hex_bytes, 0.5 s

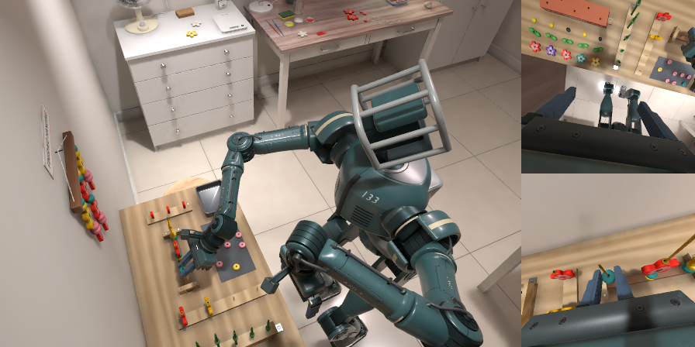R -236 1067 521, -65 71 -28, -38 1 92, 22. L 86 797 341, 0 100 0, -41 0 91, 110. Base. Camera 1165, 0 76 65, 100 0 0

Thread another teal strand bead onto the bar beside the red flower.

63A80B9C2800800800A93800800800800800800000800800800
